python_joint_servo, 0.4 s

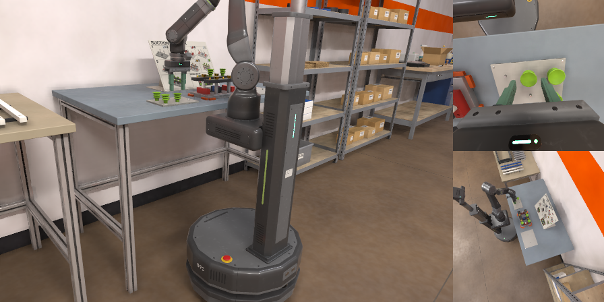R joints -42 17 116 0 46 41, 334 156 923, 0 0 -100, -1 100 0, 53. Torso joints 424. Base. Camera -908 1044 1153, 67 -66 -33, -69 -72 5
arm.servo_j([-0.726, 0.300, 2.027, 0.000, 0.808, 0.719])
arm.gripper.move(0.053)
torso.move(0.424)
base.move(0.000, 0.000, 0.000)

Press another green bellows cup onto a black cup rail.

arm.servo_j([-0.726, 0.380, 2.058, 0.000, 0.699, 0.719])
